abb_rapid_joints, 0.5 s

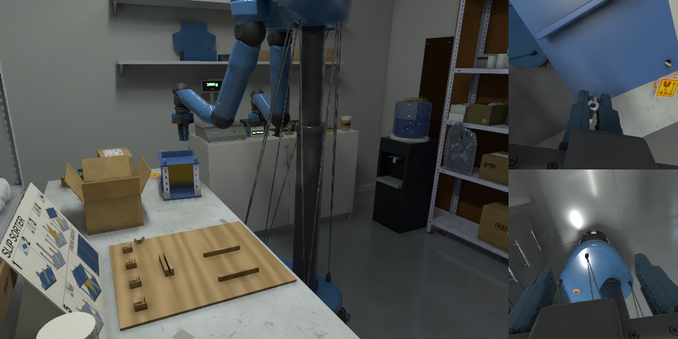R joints 52 -9 121 0 -112 0, 260 -441 188, 0 0 -100, -78 -62 0, 94. L joints -28 22 92 0 -113 116, 498 -8 234, 0 0 -100, 100 -4 0, 13. Torso joints 774. Base. Camera -352 1504 573, 30 -91 -28, -95 -31 0
T_ROB_R: MoveAbsJ [51.6,-8.8,121.1,-0.1,-112.3,-0.1], vmax, fine, tool0;
T_ROB_R: g_MoveTo 94.0;
T_ROB_L: MoveAbsJ [-28.2,21.7,91.7,0.1,-113.2,116.0], vmax, fine, tool0;
T_ROB_L: g_MoveTo 12.9;
Set_torso [774.3];
Set_base [0.0,0.0,0.0];

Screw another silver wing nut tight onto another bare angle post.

T_ROB_R: MoveAbsJ [51.5,-8.9,121.3,-0.1,-112.3,0.0], vmax, fine, tool0;
T_ROB_L: MoveAbsJ [-30.7,21.6,88.7,0.2,-110.1,118.4], vmax, fine, tool0;
T_ROB_L: g_MoveTo 0.0;
Set_base [-0.1,0.2,0.0];
